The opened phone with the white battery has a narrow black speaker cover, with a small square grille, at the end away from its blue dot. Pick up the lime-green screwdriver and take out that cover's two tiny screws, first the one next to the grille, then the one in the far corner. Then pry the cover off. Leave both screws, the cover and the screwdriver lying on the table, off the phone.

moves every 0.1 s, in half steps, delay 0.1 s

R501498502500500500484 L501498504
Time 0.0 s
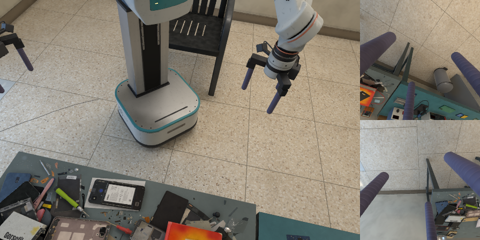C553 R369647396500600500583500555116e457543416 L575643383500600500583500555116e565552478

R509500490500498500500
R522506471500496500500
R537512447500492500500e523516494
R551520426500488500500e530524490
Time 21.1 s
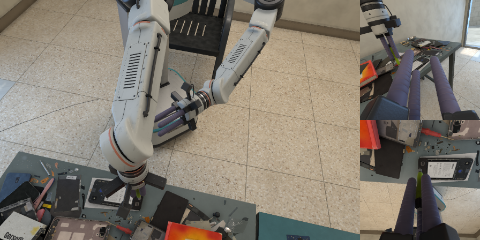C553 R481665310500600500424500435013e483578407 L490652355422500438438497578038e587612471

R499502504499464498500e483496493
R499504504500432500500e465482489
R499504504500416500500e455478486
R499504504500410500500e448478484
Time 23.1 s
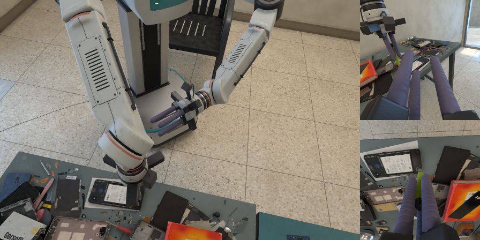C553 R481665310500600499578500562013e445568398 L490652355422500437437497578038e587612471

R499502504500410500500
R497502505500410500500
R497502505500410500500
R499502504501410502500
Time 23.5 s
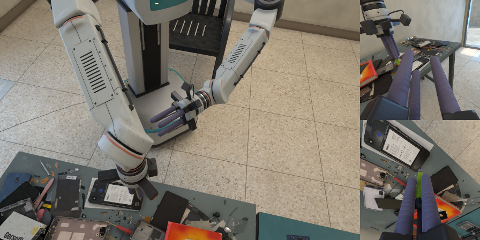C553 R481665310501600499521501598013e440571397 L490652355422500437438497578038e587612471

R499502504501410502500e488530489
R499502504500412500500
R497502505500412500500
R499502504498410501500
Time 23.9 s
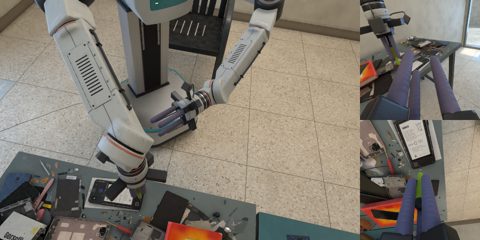C553 R481665310501600500455500589013e436574395 L490652355422500437438497578038e587612471

R499502504498410501500
R499502504501410502500
R497502505501410502500
R499502504500412500500
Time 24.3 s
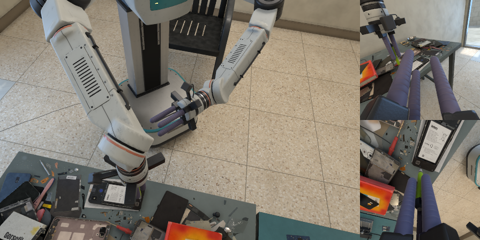C553 R481665311500600500409500541013e433577395 L490652355422500437438497578038e587612471

R499502504498414501500e490526495
R499502503498414501500
R497502503500414500500
R497502503501418502500
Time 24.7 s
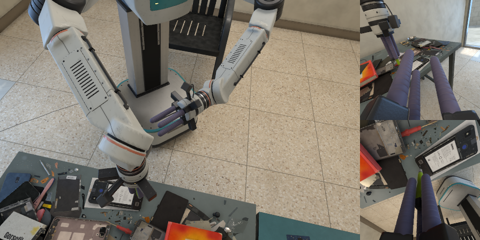C553 R481665311501600500403501476013e430580394 L490652355422500437438497578038e587612471

R499502504499446503500
hold
hold
hold
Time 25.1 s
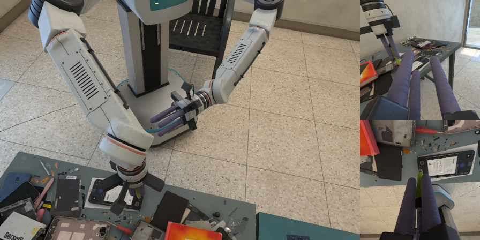C553 R481665311500600499415500447013e429582394 L490652355422500437438497578038e588612471

R499492504502500499500
R499484504500506500500
R501484504500536500500
R501490504500568500500
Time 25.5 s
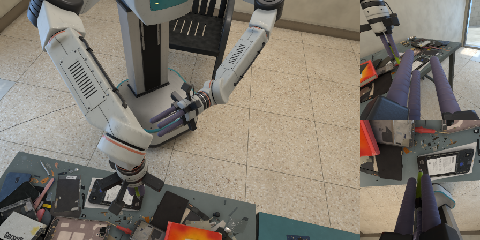C553 R480664311500600500412500452013e429581394 L490652354422500438438497578038e587612471

R501494504500584500500e516498499
R499496504500586500500
R499498503500584500500
R501496502500586500500
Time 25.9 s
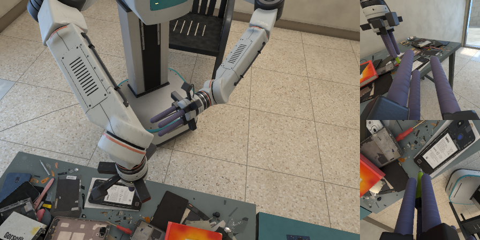C553 R480663311500600500401500512013e430578394 L490652354422500437438497578038e588612471

R501496504500588500500
R499496504500588500500
R501496504499588498500
R499496504501588497500
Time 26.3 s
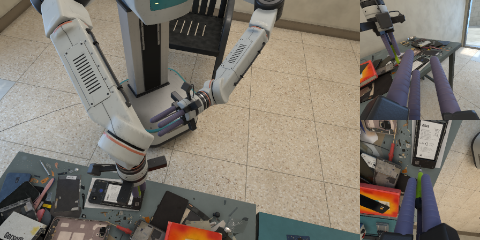C553 R481663311500600499430500572013e434575395 L490652355422500438438497578038e588612471

R499498504502588499500e521502499
R501496502500590500500
R499498503500588500500
R501496504500588500500
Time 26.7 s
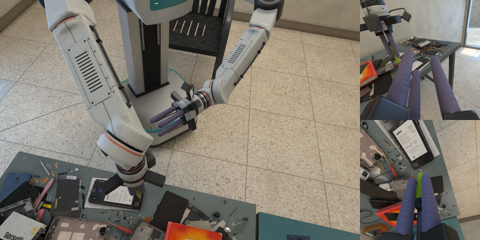C553 R480663310501600500491500600013e437572396 L490652354422500438438497578038e587612471

R501496504500588500500
R501496504500588500500
R499496504500588500500
R499496504500588500500
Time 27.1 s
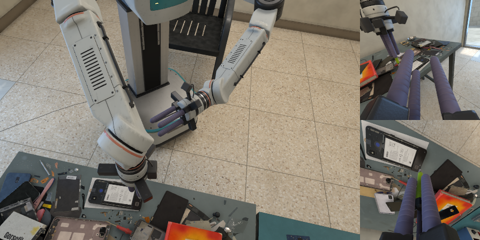C553 R481663311500600500556500583013e442569397 L490652355422500437438497578038e587612471

R499498504502590499500e521508499
R501498504502588499500
R499498503500588500500
R501496502498588501500
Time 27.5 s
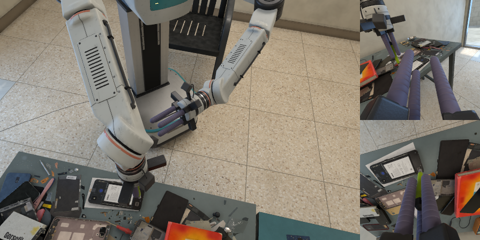C553 R480663311500600500596500529013e446567398 L490652354422500437438497578038e587612471

R499496504500588500500
R501496504500588500500
R501496504500588500500
R501496504500588500500
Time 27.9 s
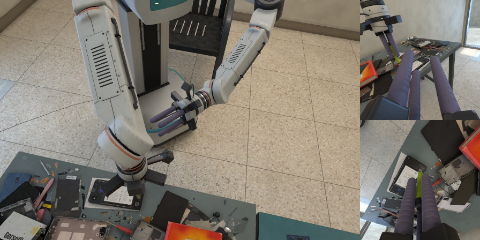C553 R481663311500600500593500462013e451566400 L490652355422500437438497578038e588612471

R499496504500588500500
R499498504500588500500
R499498504500590500500e537512504
R499498504500592500500e558516508
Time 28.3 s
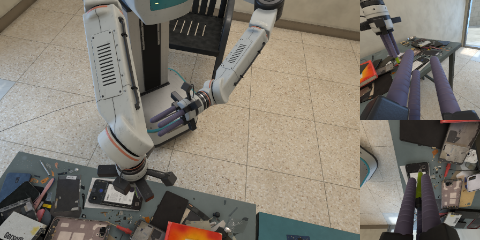C553 R480663311500600500548500412013e456565401 L490652355422500437438497578038e587612471

R501498504500594500500e572524512
R501498504500596500500e572532512
R501496504500596500500e565538510
R499496504500594500500e558542508
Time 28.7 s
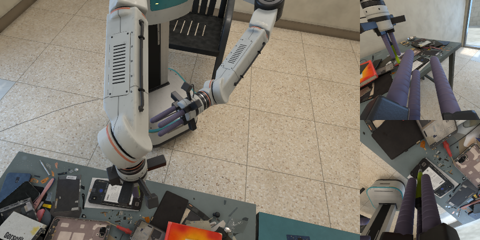C553 R480663311500600500477500403013e470567404 L490652355422500437438497578038e588612471

R501498504500590500500e550546504
R501498504500576500500e536544500
R501498504500544500500
hold
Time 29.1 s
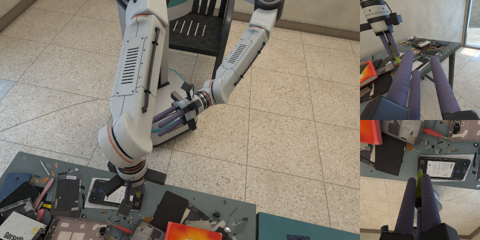C553 R480663311500600500425500434013e482574407 L490652355422500438438497578038e587612471

R499496503
hold
R501498502
R503504501
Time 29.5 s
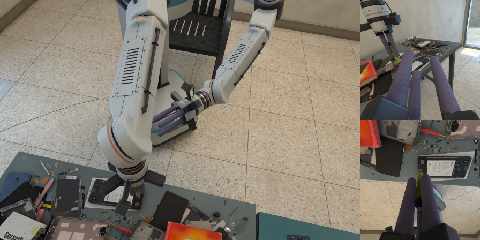C553 R480663311500600500423500436013e482575407 L490652355422500437438497578038e588612471

R504506499
R504504499
R501502502
R499504504
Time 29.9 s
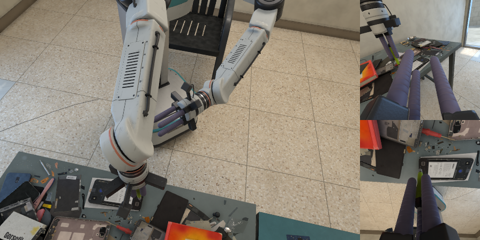C553 R481665310500600500423500436013e482576406 L490652354422500437438497578038e588612471

R499504504500488500500
R499504504500456500500e480498490
R497504505500428500500e463484485
R497504505500414500500e450478483
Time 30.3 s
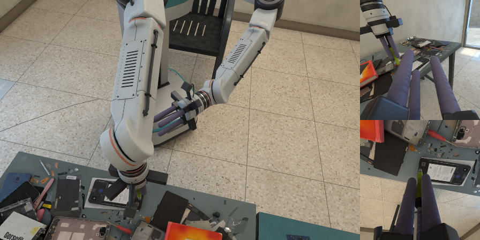C553 R481665310500600500440500420013e480575406 L490652355422500437438497578038e587612471

R497504505500408500500e441480482
R499506504500406500500e436486479
R500506506500406500500e432490479
R500506506502406499500e429502478
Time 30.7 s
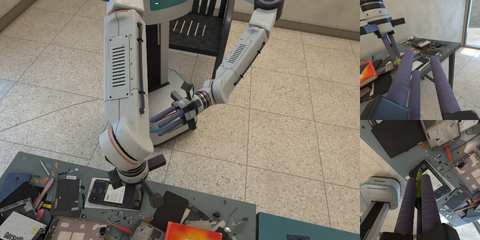C553 R481665310500600499505499400013e469568403 L490652355422500438438497578038e587612471

R499504504502408499500e437510481
R497504505500410500500
R497504505499410498500
R500504506500410500500
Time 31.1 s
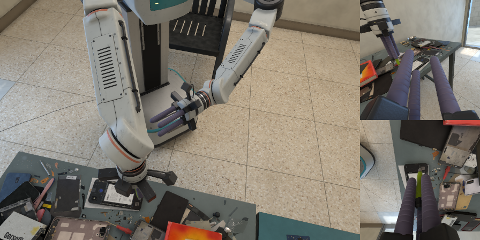C553 R481665310500600499567500426013e456566400 L490652355422500437438497578038e587612471

R500504506500410500500
R499504504500410500500
R499504504502410499500
R499504504500410500500
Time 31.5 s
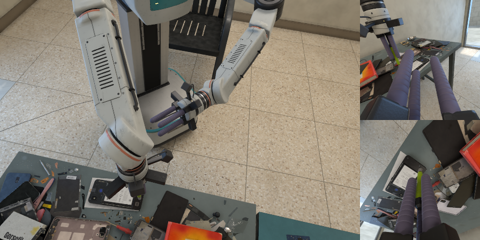C553 R481665310500600499599500485013e451566399 L490652355422500437438497578038e587612471

R498504507500410500500e475520489
R498504507501410502500
R499504504501410502500
R499504504500410500500
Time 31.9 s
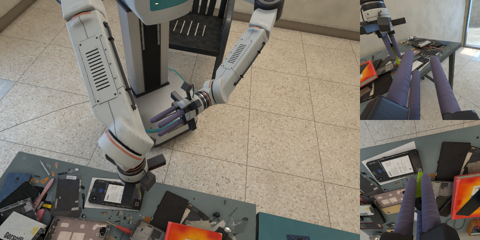C553 R481665310500600499586500551013e446568398 L490652355422500437437497578038e588612471

R499504504500410500500
R497504505501410502500
R497504505501410502500
R497504505501410502500
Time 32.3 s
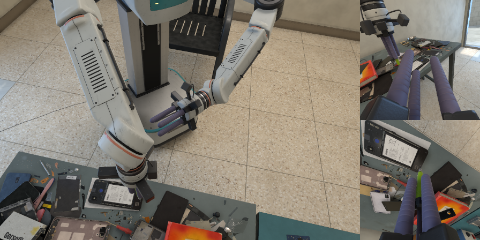C553 R481665310500600499535501594013e442570397 L490652355422500437438497578038e588612471

R499504504501410502500e482532489
R498504507501410502500
R497504505500410500500
R497504505500410500500
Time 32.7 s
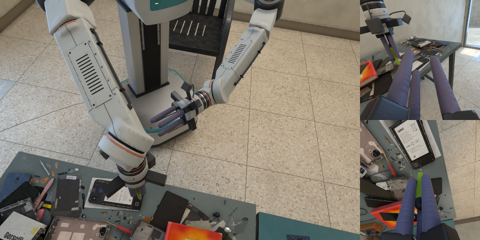C553 R481665310500600499468501595013e436574396 L490652355422500437438497578038e587612471

R497504505501410502500
R497504505501410502500
R497504505501412502500
R497504505501412502500
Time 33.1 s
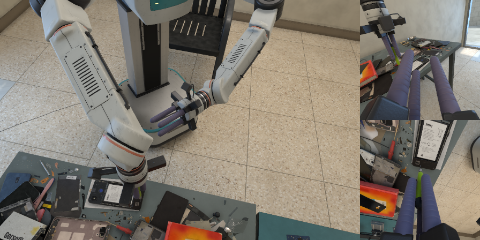C553 R481665310501600499416501554013e433576395 L490652355422500437438497578038e587612471

R497504505499412503500
R497504503499414503500
R497504503501414502500
R497504503501414502500
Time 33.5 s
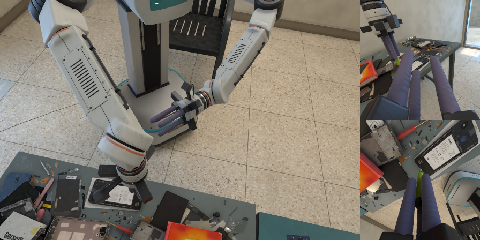C553 R481665311501600500400501491013e431579394 L490652355422500437438497578038e587612471

R497504503498420501500e496526493
R499504503498450501500
R499504504500482500500
R499504504
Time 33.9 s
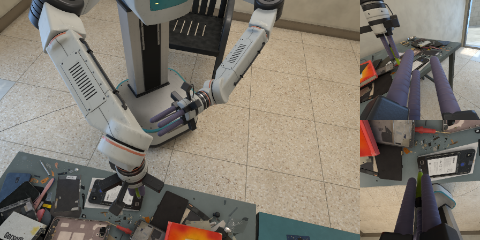C553 R480665311501600500415500447013e429582394 L490652355422500438438497578038e587612471

hold
R499502504
R499494504
R499486504500506500500
R499484504500536500500
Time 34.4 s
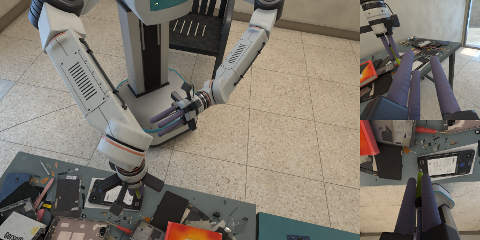C553 R480664311501600500415501447013e429582394 L490652354422500437438497578038e588612471

R499490504500568500500
R501494504500582500500
R501496502500584500500
R501498502500584500500e520498497
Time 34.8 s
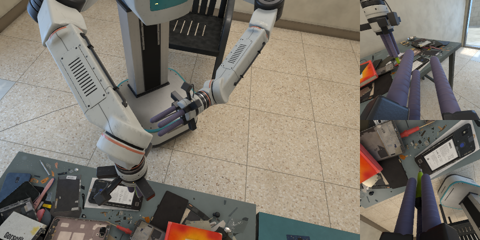C553 R480663311501600500400501496013e430579394 L490652355422500437437497578038e588612472

R501496504500584500500
R499496504500586500500
R499496504502586499500
R501496504502586499500
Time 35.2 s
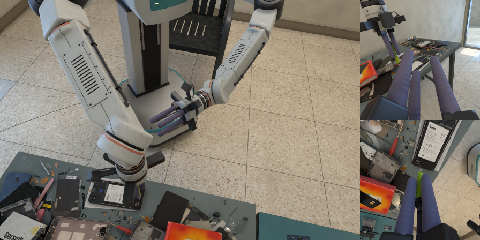C553 R480663311500600500418501558013e433576395 L490652355422500438438497578038e588612471

R501498504500588500500
R499498504500590500500e521498499
R499496504500588500500
R499496503500588500500
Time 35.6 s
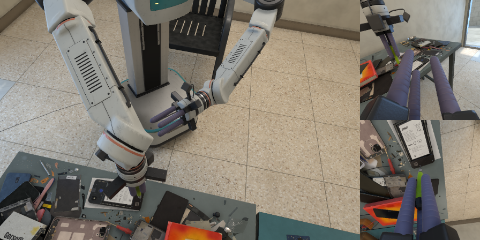C553 R480663311500600500473500596013e436573396 L490652355422500438438497578038e588612471

R501496504500588500500
R501496504500588500500
R501496504500588500500
R499496503502588499500e521506499
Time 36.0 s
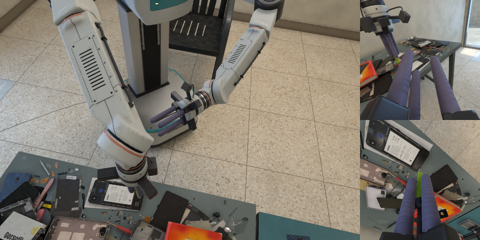C553 R480663311500600500540500592013e440570397 L490652354422500437438497578038e588612471

R499498503502588499500
R499498503500588500500
R501496504500588500500
R502496506500590500500
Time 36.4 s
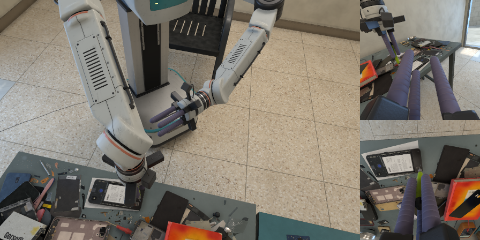C553 R480663310500600500588500547013e445568398 L490652354422500438438497578038e587612471

R499496504500588500500
R499496503500588500500
R501498502500588500500
R501498504500588500500
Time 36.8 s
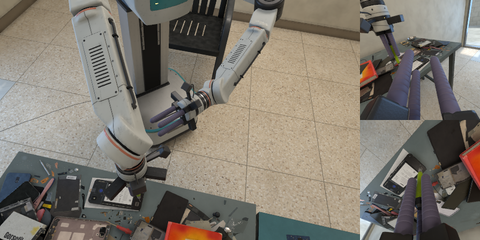C553 R480663310501600500598499480013e450566399 L490652355422500437438497578038e588612471

R501496504500588500500
R499496504500588500500
R499496504500588500500
R499498504500588500500
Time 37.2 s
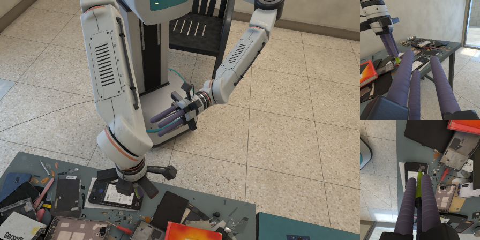C553 R480663311501600500564500423013e455565401 L490652355422500437438497578038e588612471

R499498504500592500500e555516507
R499498504500594500500e575522510
R503496503500596500500e575532510
R501496504500596500500e568538509
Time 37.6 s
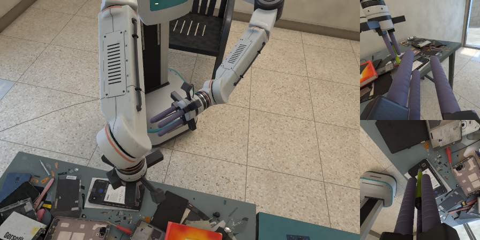C553 R480663311500600500497500400013e466566403 L490652354422500438438497578038e588612471

R501498504500594500500e559544505
R501498504500590500500e550546504
R501498504502580499500e537546504
R501498504500548500500
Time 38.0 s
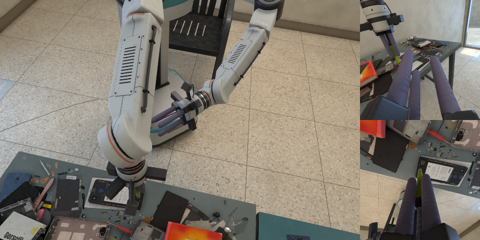C553 R480663311500600500433500426013e480572407 L490652354422500438438497578038e587612471

hold
hold
hold
hold
R501500502
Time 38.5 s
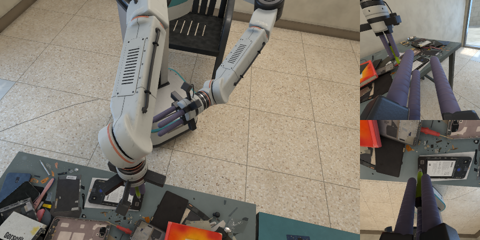C553 R480663311500600500424500435013e482575407 L490652355422500437438497578038e587612471

R503504501
R503506503
R501504504
R501504504
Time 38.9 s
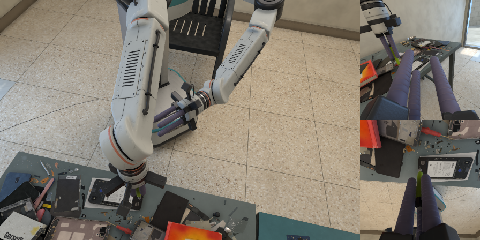C553 R481664310500600500424500435013e482576407 L490652355422500437438497578038e587612471

R501506504500494500500
R499508503502462499500e477504489
R499508503502428499500e458486487
R499508503499412498500e447478482
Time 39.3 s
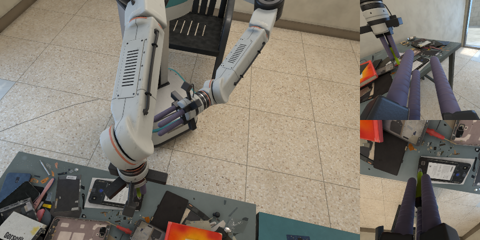C553 R481664310500600500438500422013e481575406 L490652355422500438438497578038e587612471

R499508504499406498500e441478482
R499508504500402500500e434484480
R499508504500404500500e432492479
R499508504500406500500e427500478
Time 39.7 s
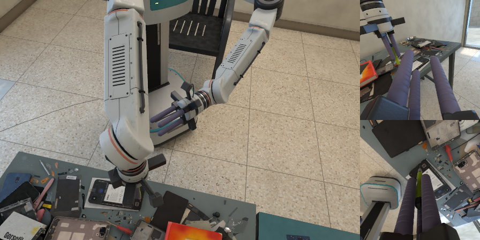C553 R481664310500600500504500400013e469568403 L490652355422500438438497578038e587612471

R499508504499408498500e433508476
R497506505501408497500e454514482
R497506505502410499500
R499506504500410500500
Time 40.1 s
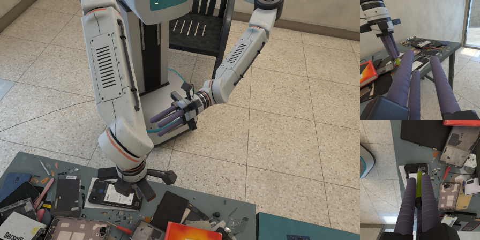C553 R480664310500600500568500426013e455566400 L490652355422500437437497578038e587612471

R499506504500410500500
R497506505500410500500
R497506505500410500500
R497506505500410500500
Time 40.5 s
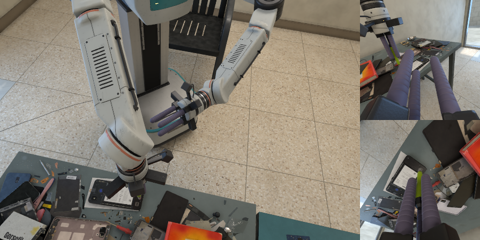C553 R481664310500600499599500485013e451567399 L490652355422500437438497578038e587612471

R499506504500408500500
R499506504501408502500
R499506504501410502500
R497506505500410500500e477524489
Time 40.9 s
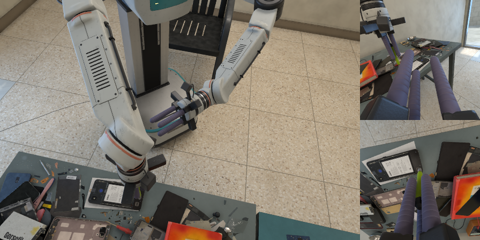C553 R481664310500600499586500551013e446568398 L490652355422500438438497578038e587612471

R497506505500410500500
R497506505500410500500
R497506505501410502500
R499506504501410502500
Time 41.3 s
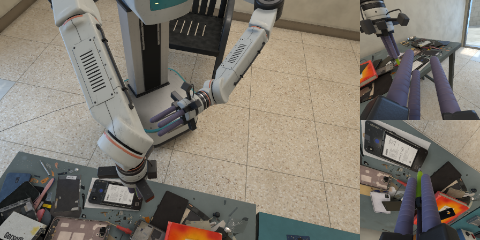C553 R481664310501600499535500594013e441570397 L490652355422500437438497578038e587612471

R497506505501410502500
R497506505500410500500
R497506505500410500500e484528491
R497506505501408502500
